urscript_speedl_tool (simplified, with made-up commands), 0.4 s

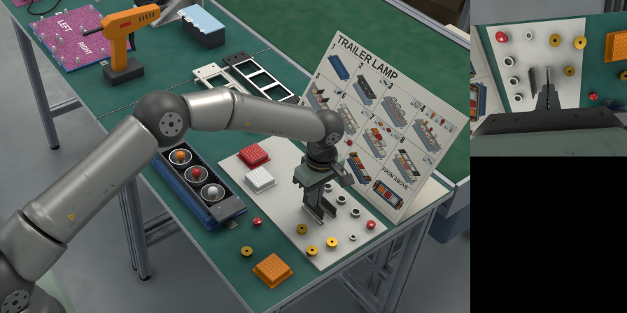R 193 1023 892, 0 100 0, -81 0 -58, 2. Base. Camera 1089, 1 70 71, 100 -1 0

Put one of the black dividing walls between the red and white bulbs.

speedl(in_tool([-0.127, 0.102, -0.075, -0.07, -0.02, -0.94]), a=5)
rq_move(254)
set_base([0.000, 0.000, 0.000])
